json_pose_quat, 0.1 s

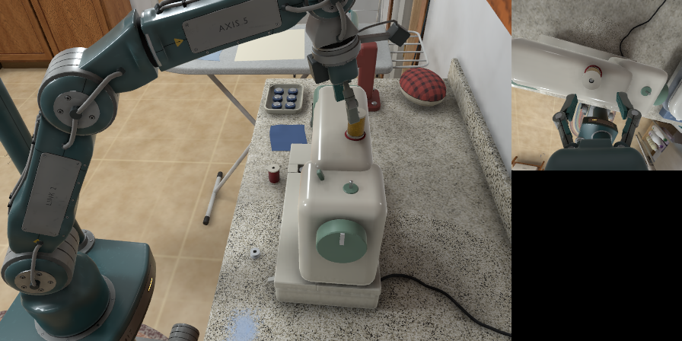R 557 194 344, 19 7 -98, 33 -94 -1, 56. Camera 543 -401 736, -18 73 -66, 98 17 -8
{"arm": {"position": [0.557, 0.194, 0.344], "rotation": [0.020, -0.980, -0.168, -0.102], "gripper": 0.056}}

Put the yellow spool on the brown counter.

{"arm": {"position": [0.563, 0.199, 0.333]}}
